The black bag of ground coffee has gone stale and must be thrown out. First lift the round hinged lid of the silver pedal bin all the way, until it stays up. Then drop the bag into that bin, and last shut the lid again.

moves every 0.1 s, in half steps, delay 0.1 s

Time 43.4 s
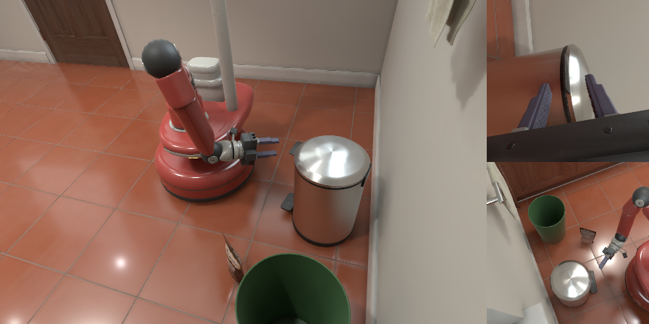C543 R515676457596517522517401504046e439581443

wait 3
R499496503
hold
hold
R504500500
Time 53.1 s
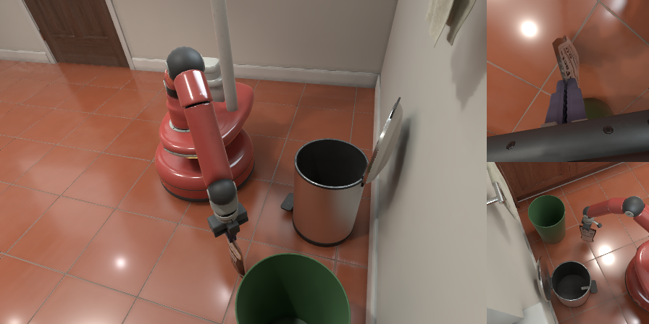C543 R475706386500600500588500548002e454584444

R552404535500516500500
R552402535497516499500
R553402536499516498500
R553402536500516500500
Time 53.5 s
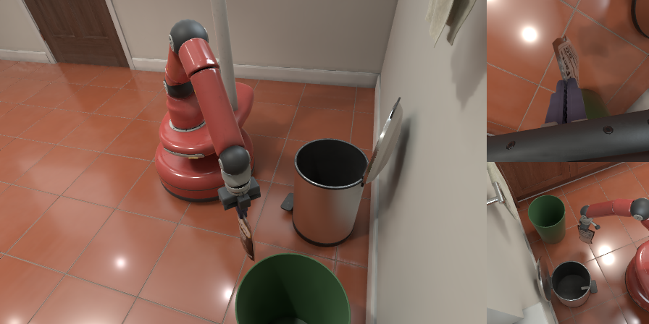C543 R486685393500600500593500538002e458572456

R555404535500516500500
R555404535499516498500
R555402535499516498500
R553402536500516500500
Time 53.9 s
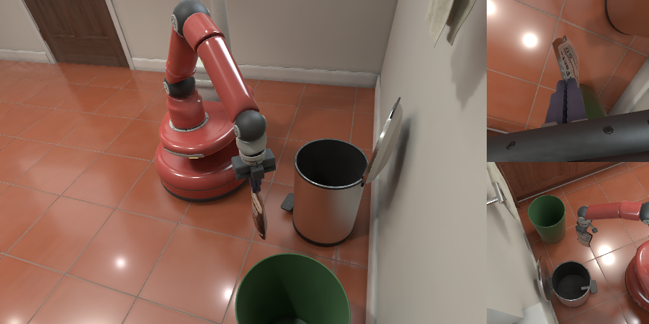C543 R497665401500600500596500526002e459564468

R555404535500516500500
R556406537497516499500
R561410541497516499500
R564416544499516498500
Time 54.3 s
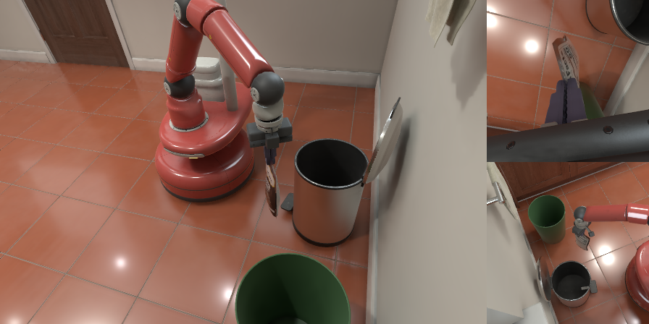C543 R509645408500600500599500515002e460560476

R573426546500516500500
R578436552500516500500
R586454557499516498500
R590468561499516498500
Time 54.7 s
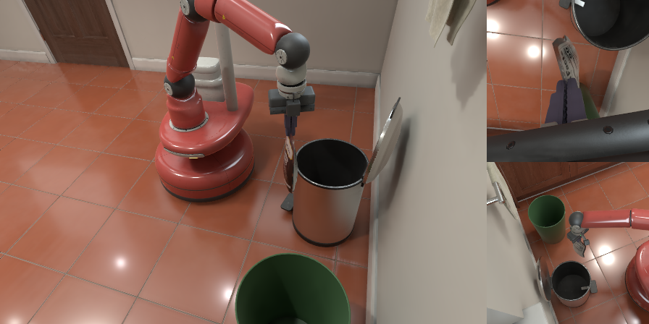C543 R524629418499600500600501503002e465559481

R594484564499514498500
R594496564499514498500
R590514561500516500500
R586534557500516500500
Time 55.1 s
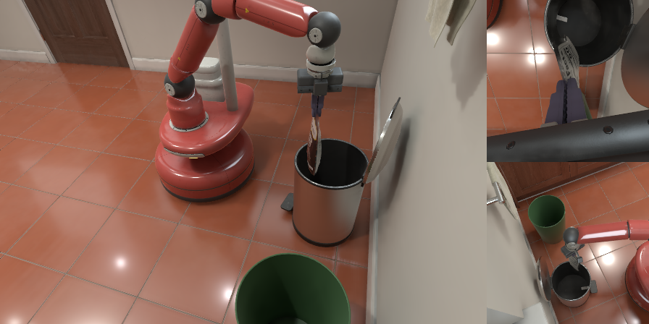C543 R544625431500600500600500491002e474563484

R566564543500516500500
R542588529501516497500
R520604514502512499500e533526504
R506610506500508500500
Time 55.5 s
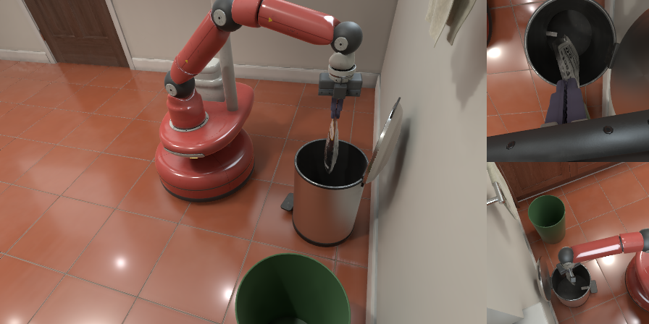C543 R559638441500600500598500479002e484570486

R499614503
R498612501
R498610501
R497610499
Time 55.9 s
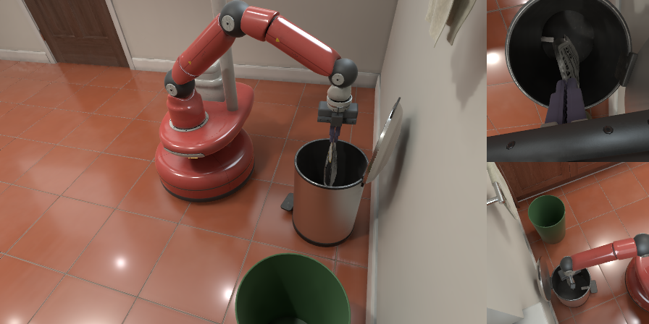C543 R560663442500600500597500476002e489575486

R498608501
R498604501
R498588501
R498568501500500500540
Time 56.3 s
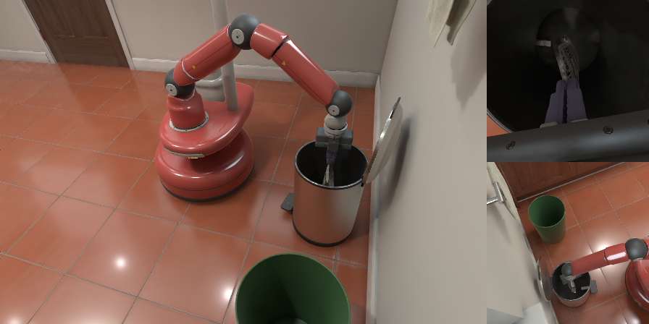C543 R560687442500600500597500476002e495584482

R498536501500500500540
R498512501500500500540
R497498499500500500540
hold
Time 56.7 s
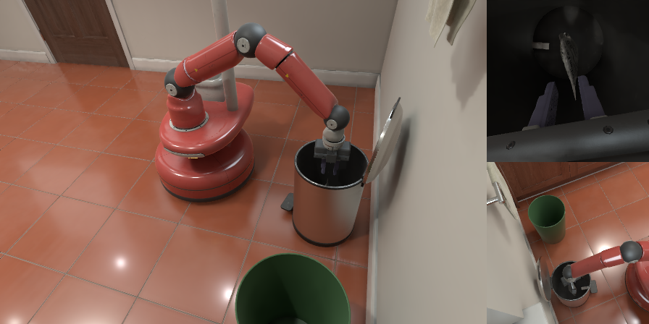C543 R560696442500600500597500476036e498588481

hold
R500498500
hold
hold
hold
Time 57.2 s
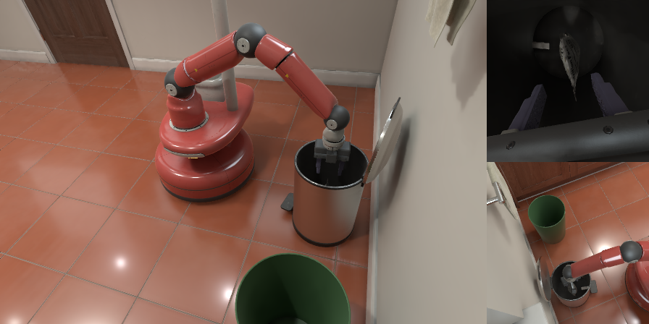C543 R559696442500600500597500476062e498588480

R500474500501502497500
R501444502501504495500
R503416501503510485500
R505400501505514476500
R509390499506518471500
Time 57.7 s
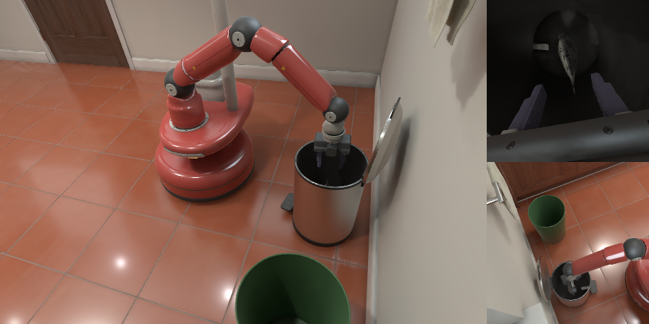C543 R560687442505600501596495472062e493582481

R511388498505518469500
R513388495505518469500
R517388493507518468500
R521390488508518470500
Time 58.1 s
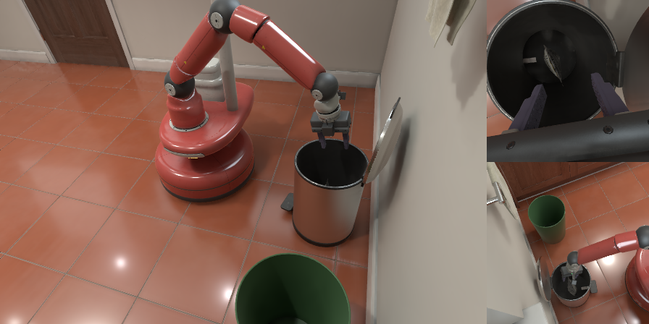C543 R563660441530595503587474458062e477566483

R523390484507518468500
R528390480505520469500
R531392473505520469500
R538396466507518468500
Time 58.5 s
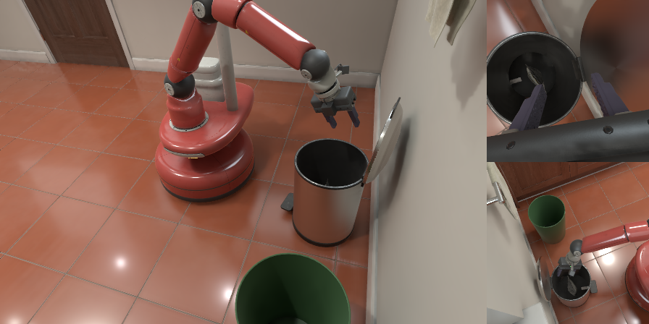C543 R567640438549587502574460446062e470561484

R543400462507518468500
R547410457506518471500
R549420456505516472500
R540442461503512477500
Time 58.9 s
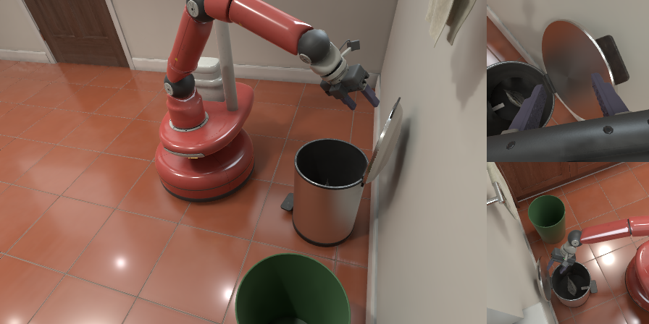C543 R578617428568573498554448434062e468561481

R528462472503508485500
R515480487
R504492495500502496500
R498498501499502498500
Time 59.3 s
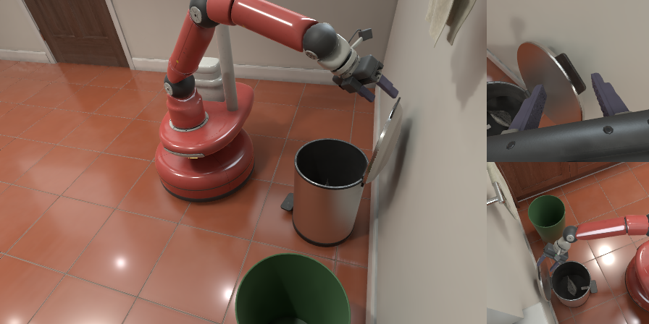C543 R583610423574567496546444430062e469563479

hold
R499498503
R503502501
R518518503
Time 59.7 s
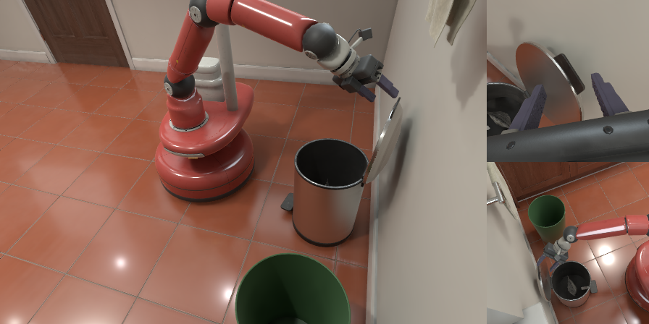C543 R583610423575566495544444430062e469563479

R534536503
R540538502
R531532501
R510522510499500498500
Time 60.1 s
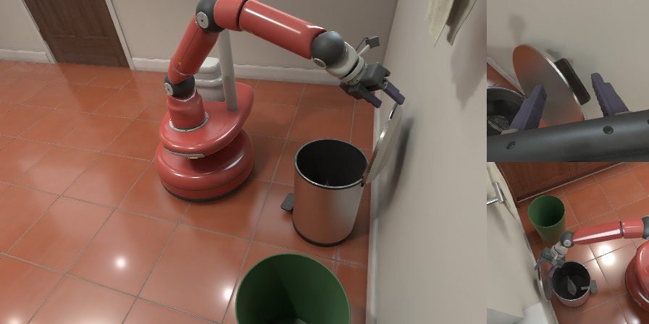C543 R589616423575566495545444430062e474567477

R488514523498498497495
R461504532497494490500
R438502540497490483488e430458503
R418504547495486480500
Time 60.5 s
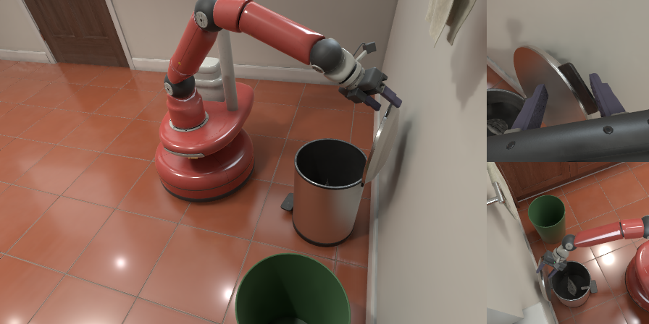C543 R587620427577563495544441432057e470564477

R408512553492482477494
R404520553489482476500
R404530553488482479496
R408540553486480480500e437488495
